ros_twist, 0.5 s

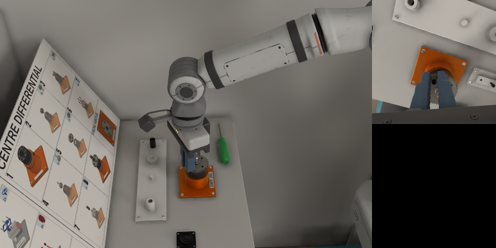R 601 -19 80, 1 0 -100, 43 -90 0, 10. Base. Camera 595 675 794, 1 -76 -65, -100 0 -2

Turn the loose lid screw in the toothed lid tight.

twist: {linear: {x: -0.013, y: 0.006, z: -0.002}, angular: {x: -0.01, y: 0.01, z: 2.17}}
gripper: {position: 0.010}
cmd_vel: {linear: {x: 0.000, y: 0.000}, angular: {z: 0.000}}
